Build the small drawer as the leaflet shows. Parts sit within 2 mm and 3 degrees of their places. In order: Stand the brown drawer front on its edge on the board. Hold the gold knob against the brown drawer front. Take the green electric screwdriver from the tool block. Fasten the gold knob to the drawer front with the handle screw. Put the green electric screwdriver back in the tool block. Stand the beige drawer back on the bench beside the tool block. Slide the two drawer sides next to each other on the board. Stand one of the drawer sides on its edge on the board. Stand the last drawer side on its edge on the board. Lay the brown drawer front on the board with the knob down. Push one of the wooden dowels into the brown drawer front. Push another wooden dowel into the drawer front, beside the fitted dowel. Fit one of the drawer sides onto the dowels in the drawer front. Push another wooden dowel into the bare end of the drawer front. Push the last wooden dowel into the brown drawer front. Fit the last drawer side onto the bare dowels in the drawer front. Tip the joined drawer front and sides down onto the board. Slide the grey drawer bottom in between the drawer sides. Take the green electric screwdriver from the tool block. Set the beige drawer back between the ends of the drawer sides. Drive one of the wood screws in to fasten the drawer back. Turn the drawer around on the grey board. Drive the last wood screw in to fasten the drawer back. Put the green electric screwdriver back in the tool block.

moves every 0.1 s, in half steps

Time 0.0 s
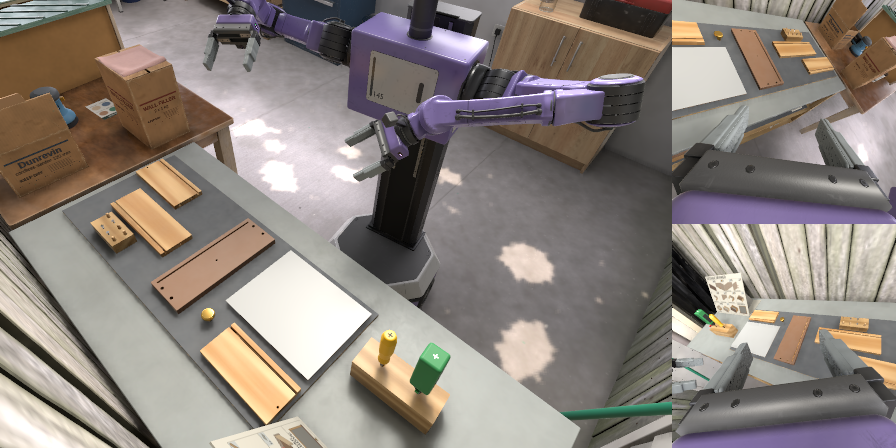C547 R438616485485547413404513524094e450634605 L514653448420560501481473595094e637599431

hold
R500506494501496502500
R501514486501492502500
R499530472504484505500
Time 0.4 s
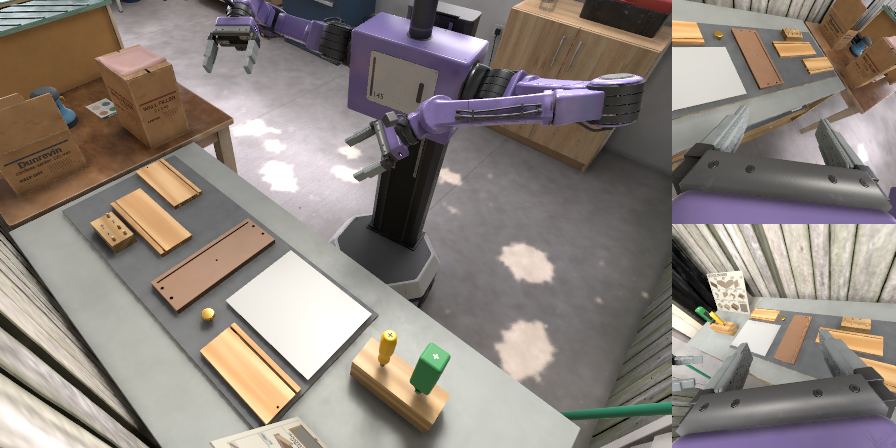C547 R438618483487547413403512521094e449633604 L514653448420560501481473595094e637599431

R497546454505474506500
R498558443508466509500
R497566436508462509486
R497568433509460511500
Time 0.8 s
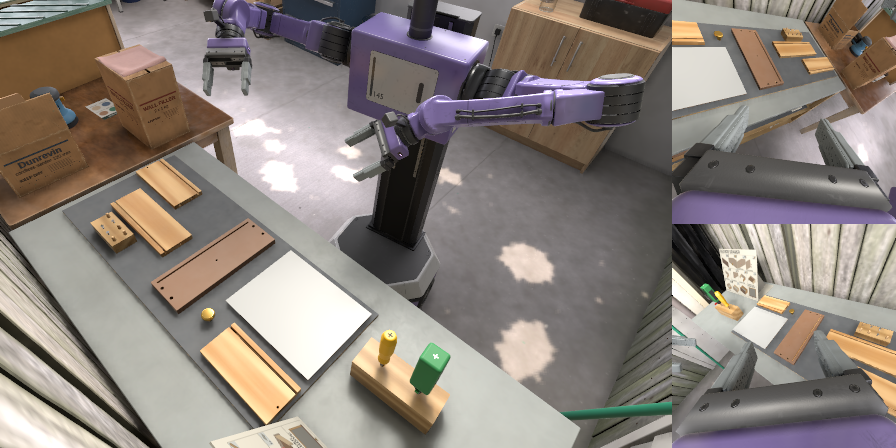C547 R437629473503551414400506500080e445631599 L514653448420560501481473595094e637599431

R497570433509462511483
R496574432510464515500
R493576429512466519485
R490578429513472523500
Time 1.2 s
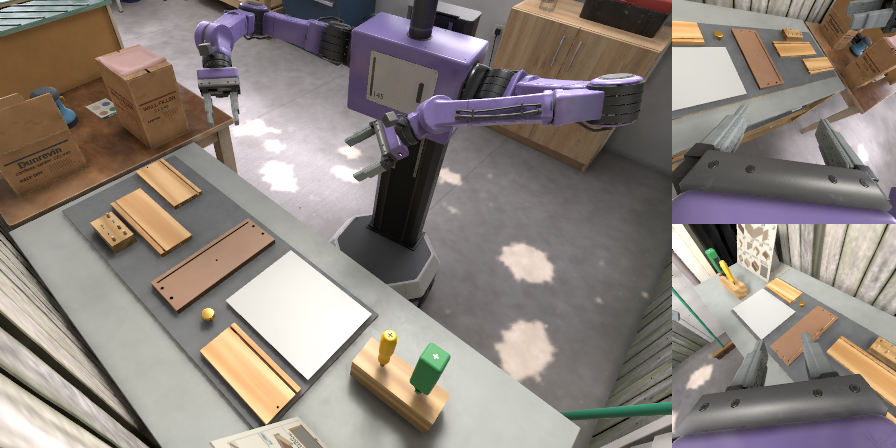C547 R436642460517558420403497477049e438627587 L514653448420560501481473595094e637599431

R489578430514480528486
R486576432513486533500
R486572435515492538485
R483570435514496541500
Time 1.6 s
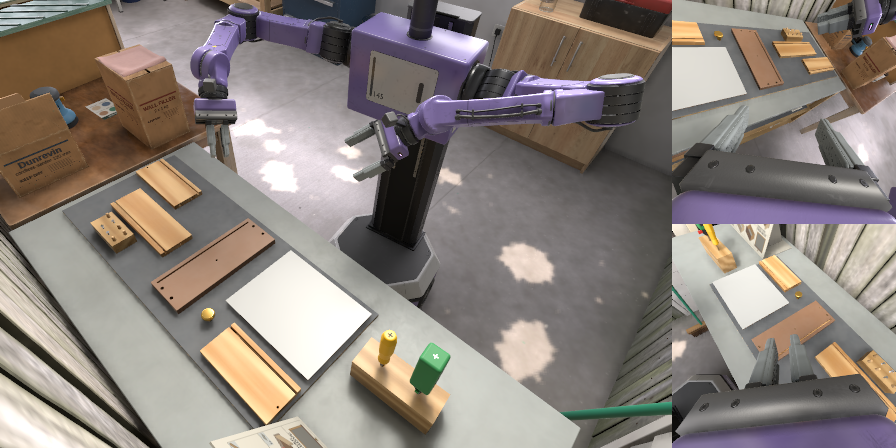C547 R434656448511568428408480467020e434624573 L514653448420560501481473595094e637599431

R483568435514498541488
R483568435513498542500e493492416
R483568435513498542495e497494415
R483568435513498542500e502498411
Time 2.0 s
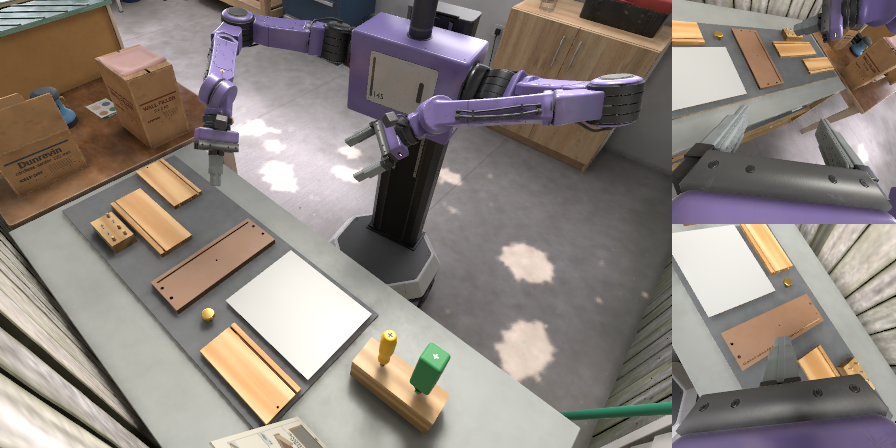C547 R431670436494575434416460462000e432622558 L514653448420560501481473595094e637599431

R483564435513498542500
R483564435512498540500
R482564434512498540500
R482566434514498541500
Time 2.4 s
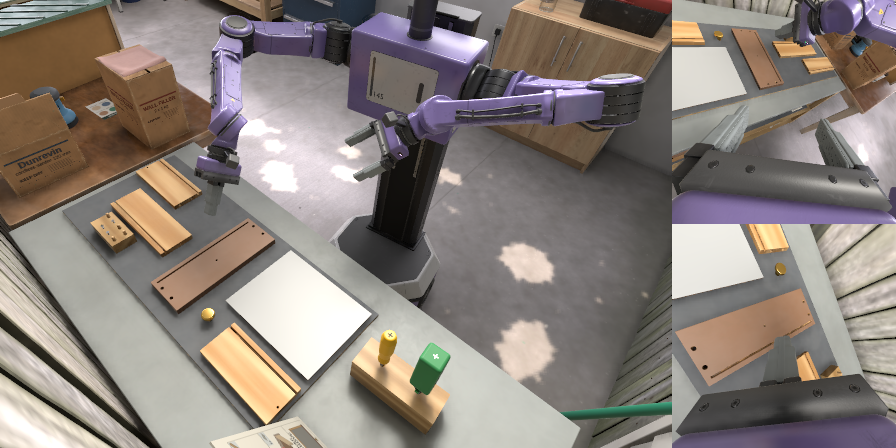C547 R427682424476577440430444456000e434621540 L514653448420560501481473595094e637599431

R483564435513498542500
R483560438512498540500
R484558439510498539500
R486546448509500532500
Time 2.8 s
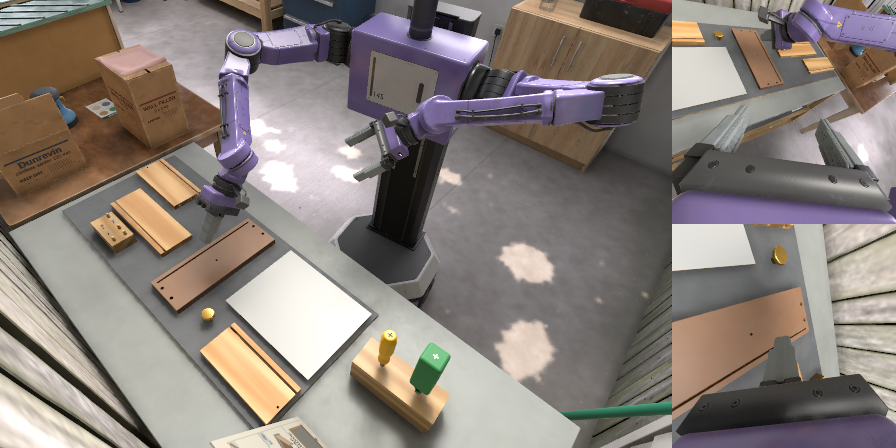C547 R425692413461574445444434450000e440624523 L514653448420560501481473595094e637599431

R490534461507500526500
R493520477
R496508490501500507500
hold
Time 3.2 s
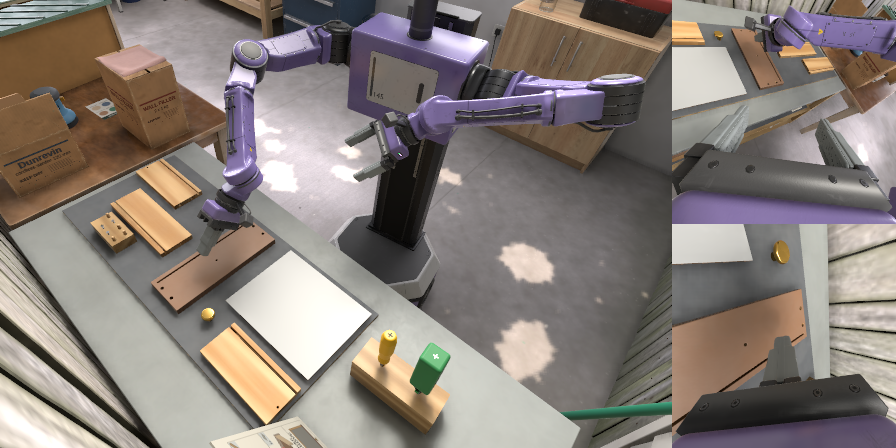C547 R423697408453571448452430448000e445627514 L514653447420560501481473595094e637599431

hold
R500498500
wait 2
R500510500
R500522500
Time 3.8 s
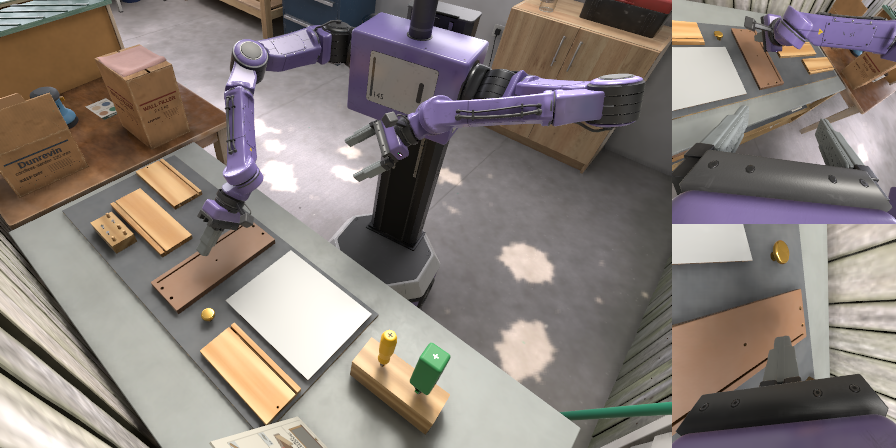C547 R423698408452571448452429448000e445627514 L514653448420560501481473595094e637599431

R501540502
R501550502
R501552502
R501546502
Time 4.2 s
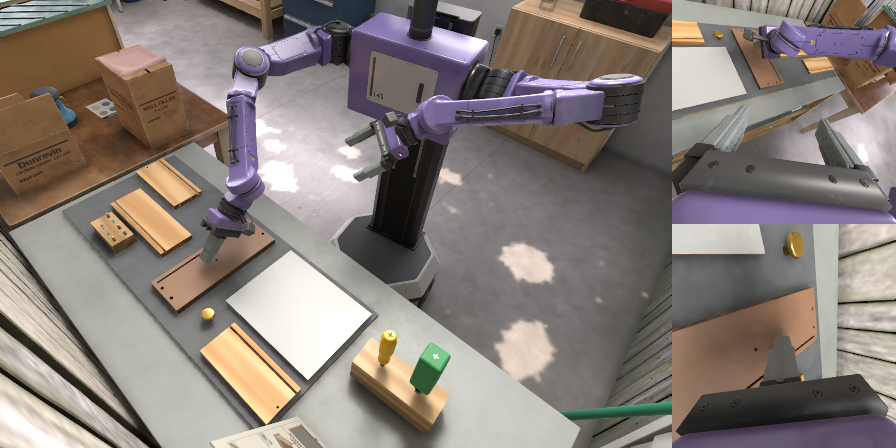C547 R424705408452571448452430448000e447631513 L514653448420560501481473595094e637599431

R501532502
R504520505
R509510511
R517510520
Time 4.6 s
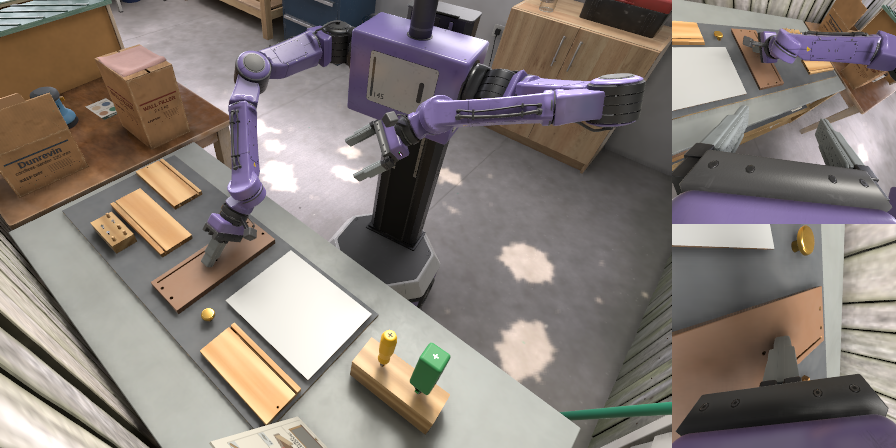C547 R424709409452570447453429448000e447633512 L514653448420560501481473595094e637599431

R529512533
R536512541e481492527
R542512548e480492528
R546512553
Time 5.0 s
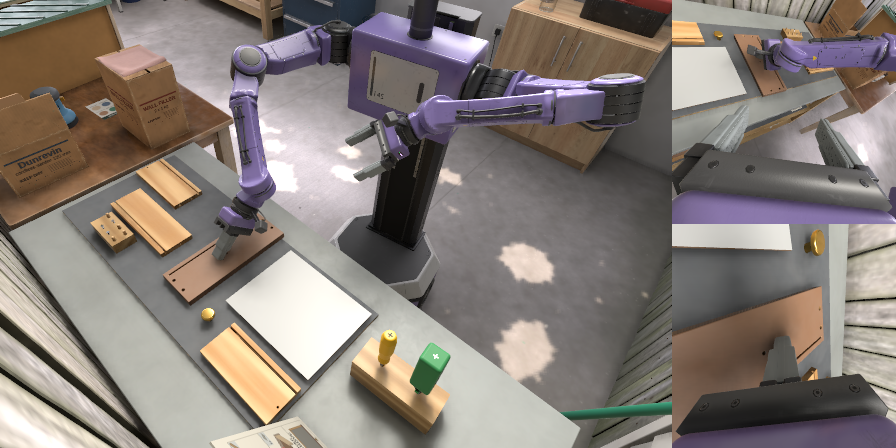C547 R430709415452570447453428449000e444631517 L514653448420560501481473595094e637599431

R546512555
R549512556
R549512556
R549512556
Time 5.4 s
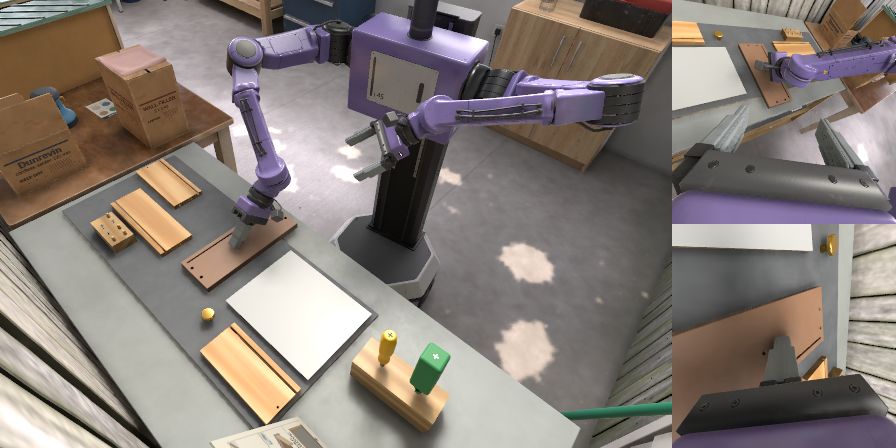C547 R439709425452570447453428449000e441628522 L514653448420560501481473595094e637599431

R548512554
R545512554
R541512549
R535512543
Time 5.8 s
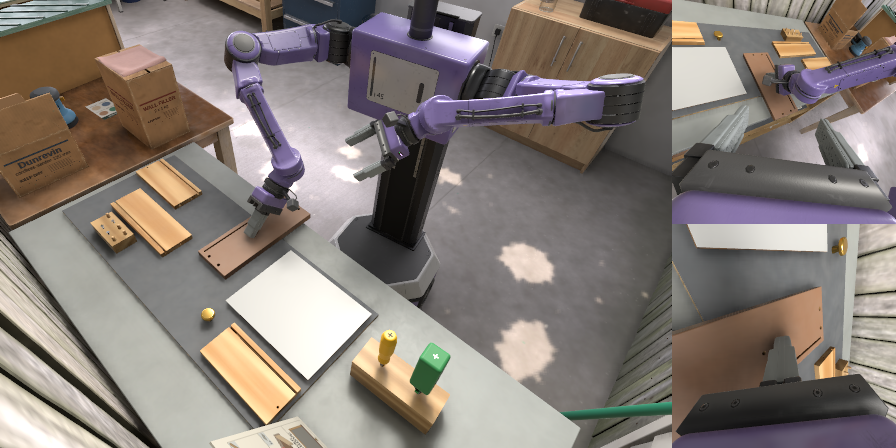C547 R448709434452570447453428449000e439626525 L514653448420560501481473595094e637599431

R525512531
R516512518
R506512510
R502512506
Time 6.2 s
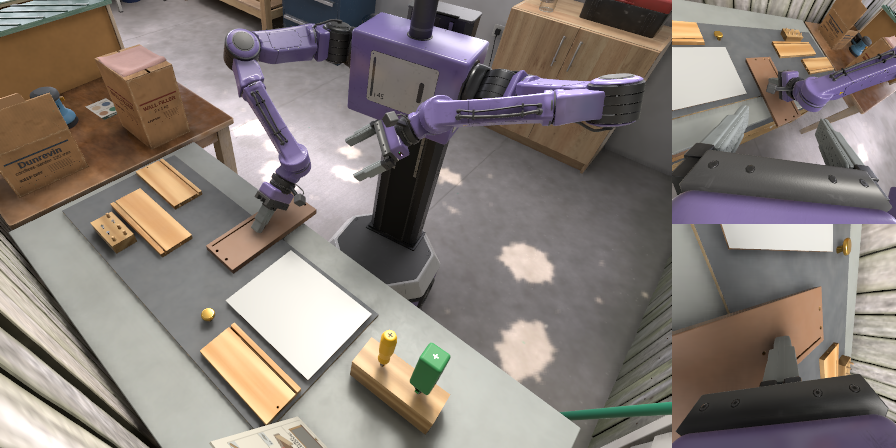C547 R451709438452570447453428449000e439625526 L514653448420560501481473595094e637599431

hold
hold
R502506506e497508505
R502500506
R502488506
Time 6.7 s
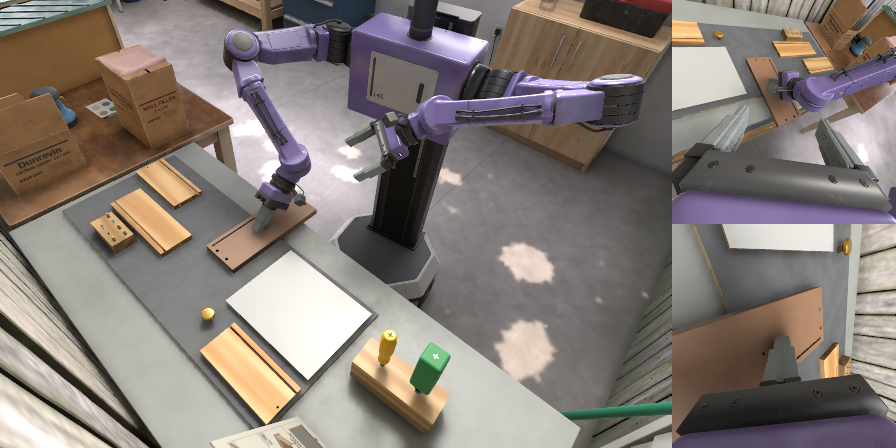C547 R451709438452570447453429448000e438625526 L514654448420560501481473595094e637599431

R501476504
R500470500
R500478500
R500488500
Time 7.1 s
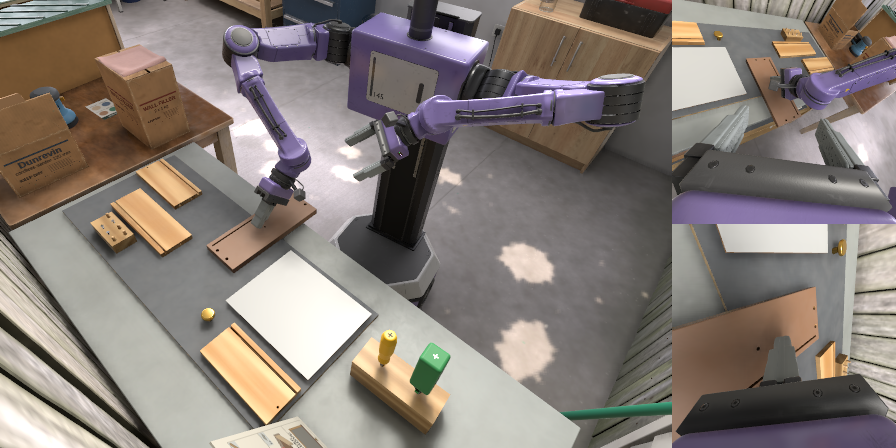C547 R451705439452571448452429448000e438623528 L514653448420560501481473595094e637599431

hold
hold
hold
R507486505497500503500
R514472509494500505510
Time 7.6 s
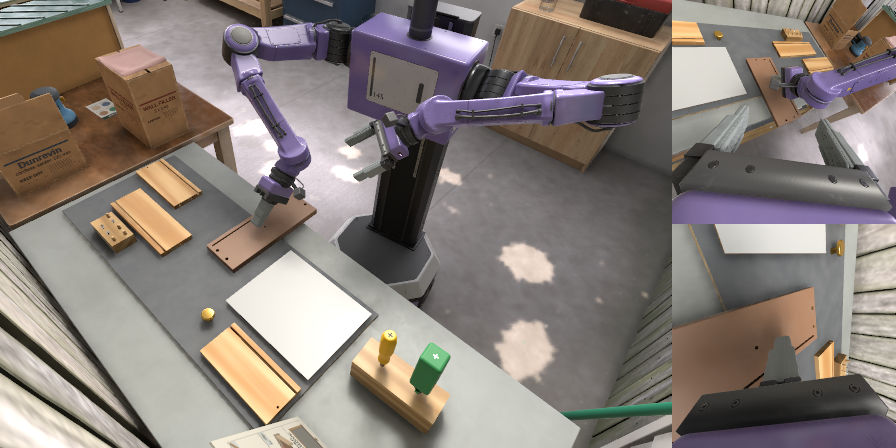C547 R452704439452570447452429448000e438622528 L514653448420560501481473595094e637599431

R528460520488500511508
R542458532483500517514
R558466545477500523500
R569476551473502527520
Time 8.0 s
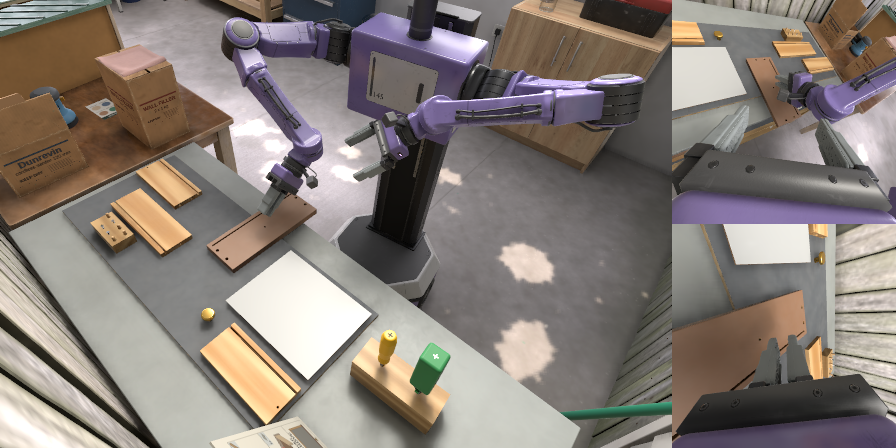C547 R459697444446560441460420455014e439618527 L514653448420560501481473595094e637599431

R576486556468502528500
R578490559467500529504
R580492560468500531500
R576490559471500528500e617494379
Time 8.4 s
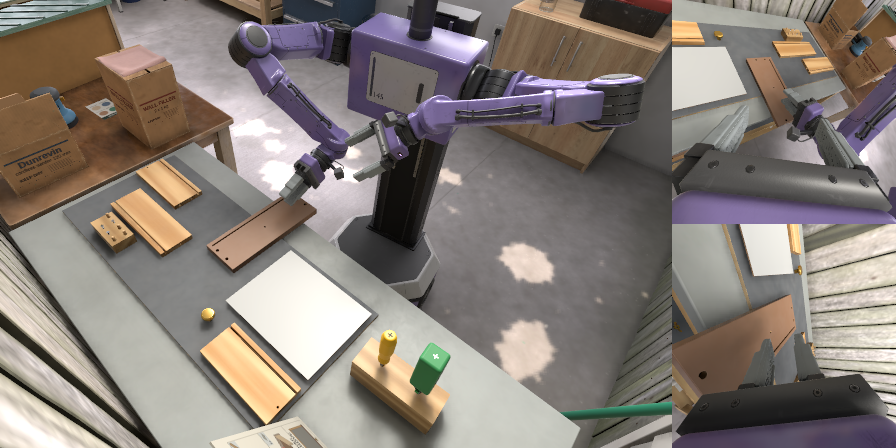C547 R472694455437537431475407473030e450615510 L514653448420560501481473595094e637599431

R553494539479502518500e572514424
R524498519e510536481
R504502505e466552519
Re451556535
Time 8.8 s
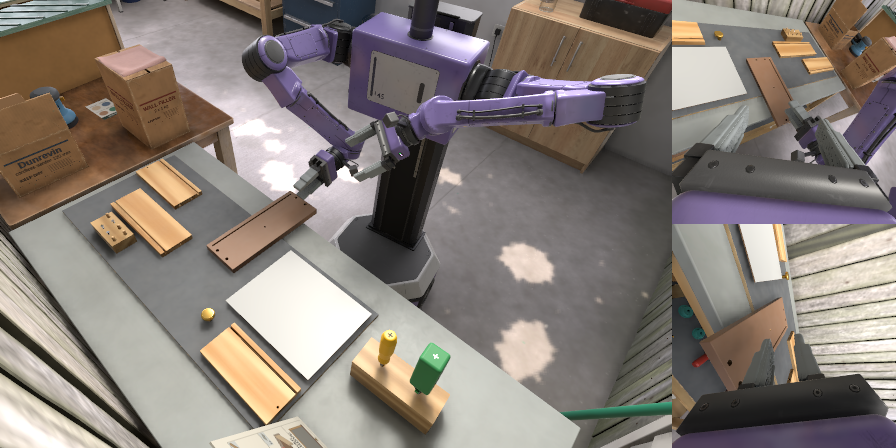C547 R479694460434526429482403482030e457619503 L514653448420560501481473595094e637599431

Re451560541
Re453564544
Re459570550
Re458570555
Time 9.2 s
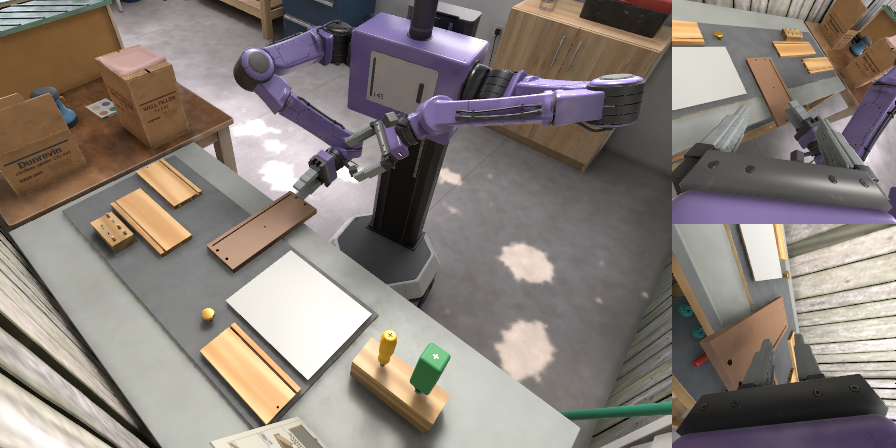C547 R479694460434526429482403482030e448631511 L514654448420560501481473595094e637599431

Re465576560
Re470578563
Re479582567
Re486582569
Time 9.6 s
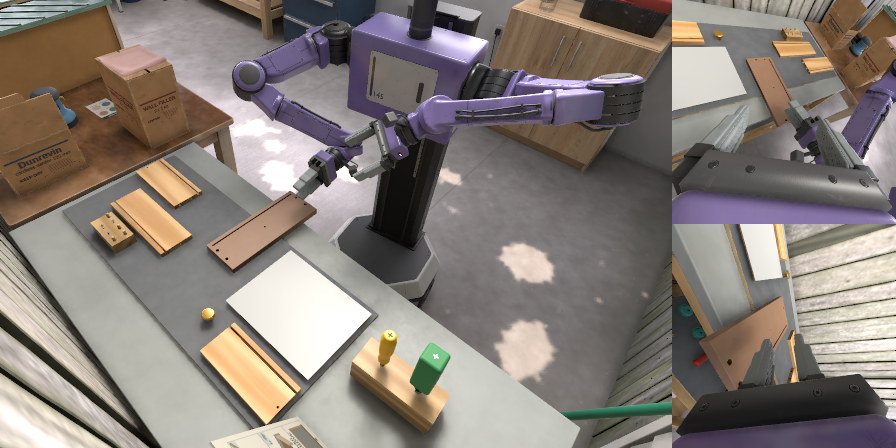C547 R479694460434526429482403481030e442645522 L514653448420560501481473595094e637599431

Re493582570
Re500578569
Re507576568
Re513572566
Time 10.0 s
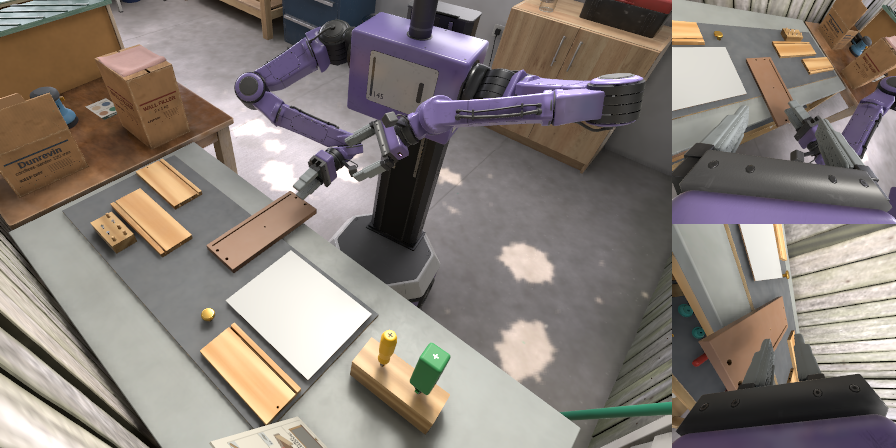C547 R479694460434526429482403481030e442660535 L514653448420560501481473595094e637599431

Re520570565
Re526564563
R501500502500498500504e530562561
R518500514494498508500e536560551
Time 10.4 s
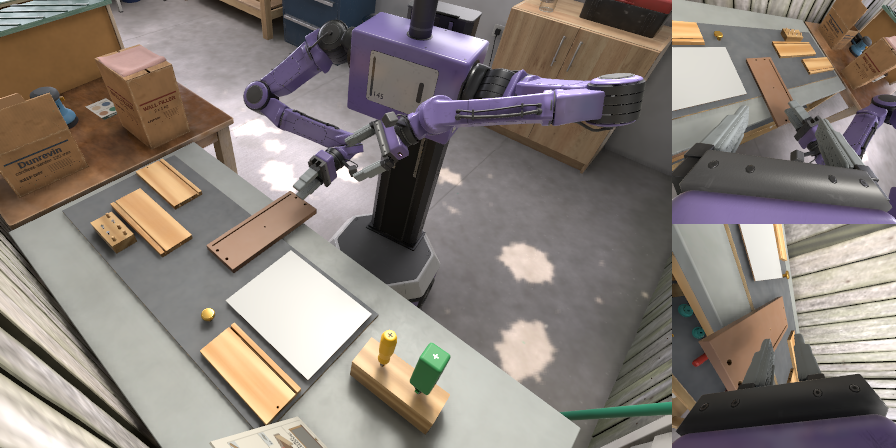C547 R479693460434526429482403481033e446672546 L514653448420560501481473595094e637599431

R544498535483500517500e544560535
R561506548476500524500e549556526
R563524548474500522500
R551552537480500517500
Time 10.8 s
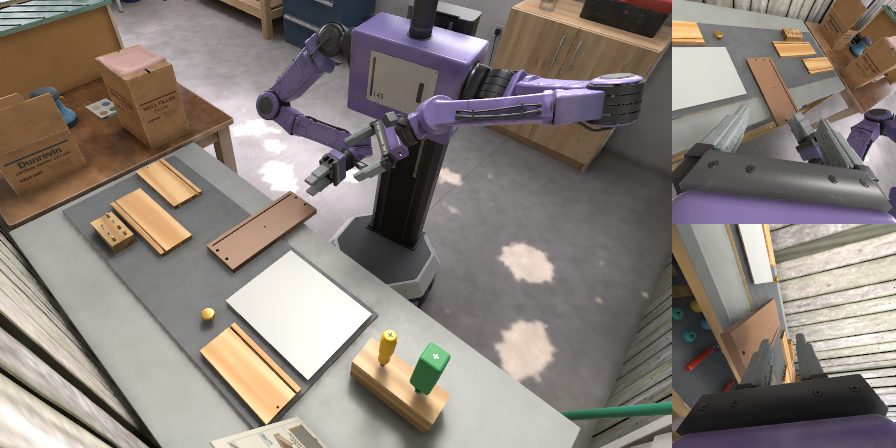C547 R488695467432509427494400493034e455683552 L514653448420560501481473595094e637599431

R537576526486500512500
R520580517491500508500
R512566511
R507540505
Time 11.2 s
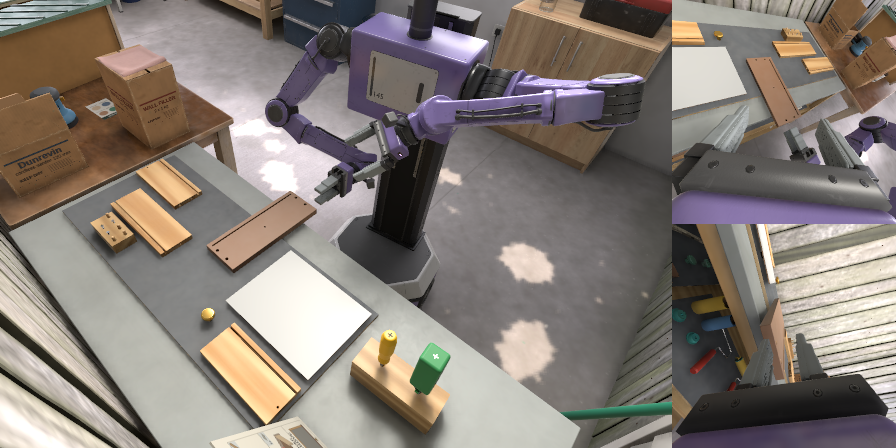C547 R493708471432500427500400500034e461688553 L514653448420560501481473595094e637599431

hold
R500506500
hold
hold
hold
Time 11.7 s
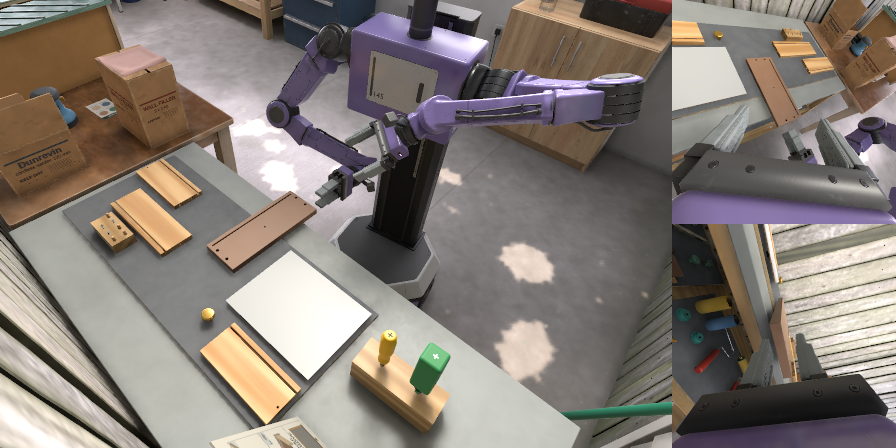C547 R493711471432500427500400500034e461688553 L514653448420560501481473595094e637599431

R496504495
R491508487
R482512476
R472514466
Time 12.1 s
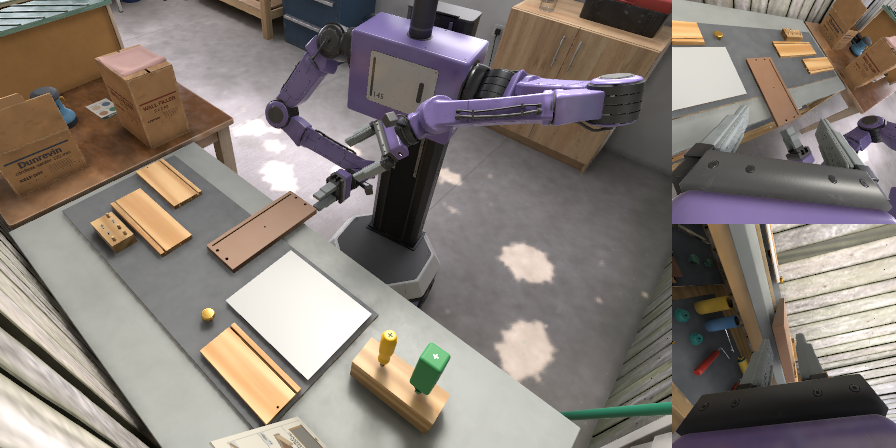C547 R492712469432500427500400500034e461687551 L514653448420560501481473595094e637599431

R466512461
R463508458
R466502461
R467500465
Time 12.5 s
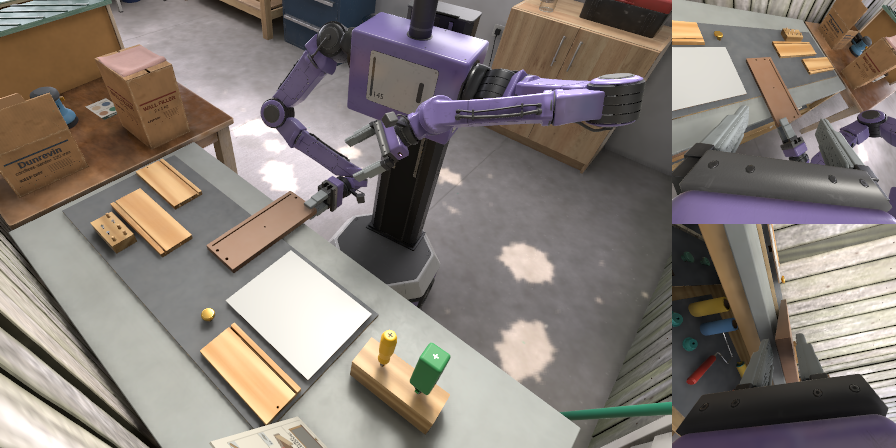C547 R485713461432500427500400500034e458684546 L514653448420560501481473595094e637599431

R475498474
R481500482
hold
hold
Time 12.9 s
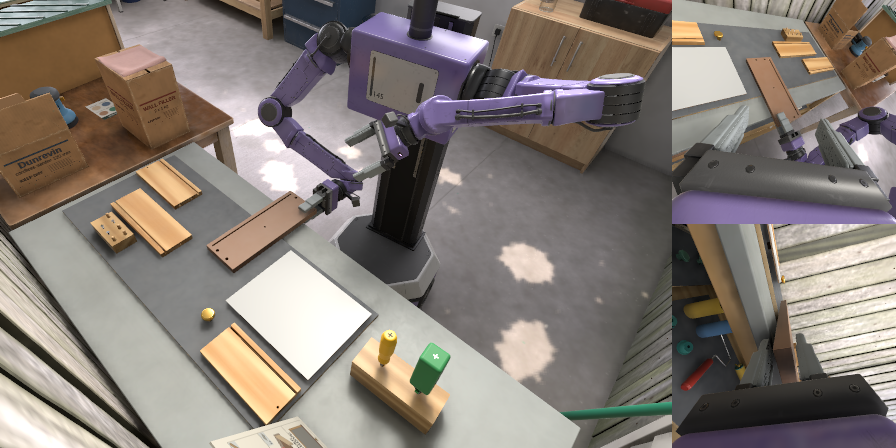C547 R482713458432500427500400500034e456682543 L514653448420560501481473595094e637599431

hold
R500500500497500500466
hold
R500500500500500500500
hold
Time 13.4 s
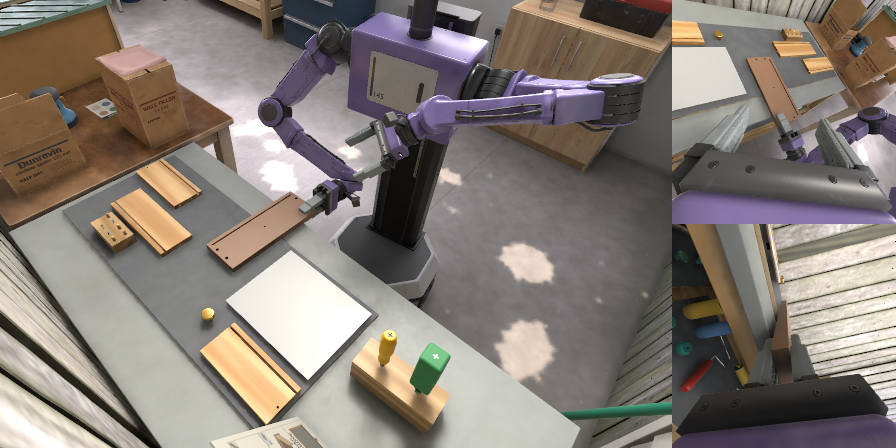C547 R482713458432499427500400501022e456682543 L514653448420560501481473595094e637599431

hold
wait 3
R500496500497500497500
R500492500495500494500
R500482500489500488500
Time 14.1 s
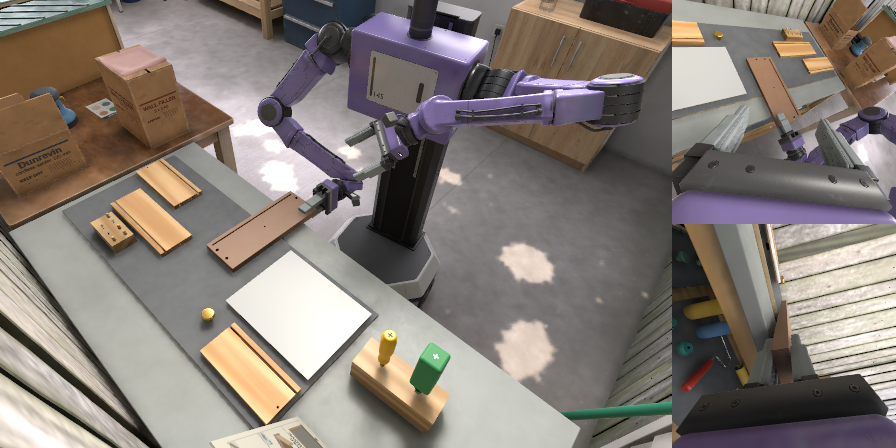C547 R482713458432500427499400501022e456682543 L514653448420560501481473595094e637599431

R502474499483500483500e495498507
R500468497476500476500
R502466496471500473500
R502464496469498471500
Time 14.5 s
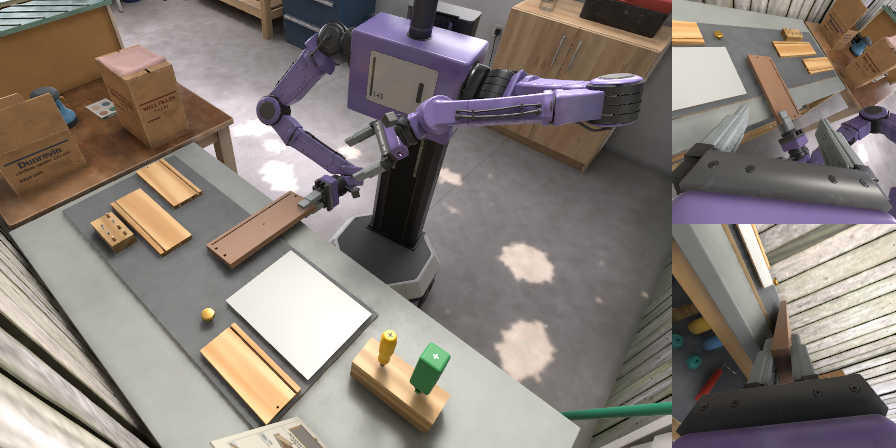C547 R481708457432501427484402514022e454681544 L514653448420560501481473595094e637599431

R500466494469498471500
R500466494469498471500
R499468493469500471500
R501470492471500470500
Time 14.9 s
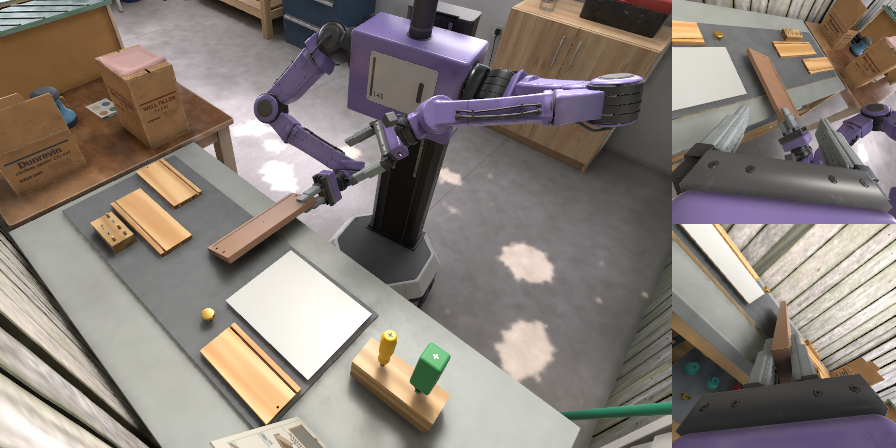C547 R482703457432500427468410529022e453679543 L514653448420560501481473595094e637599431

R501472492472500471500
R502474490469500471500
R501474489469498471500
R501476486469498471500e499496493
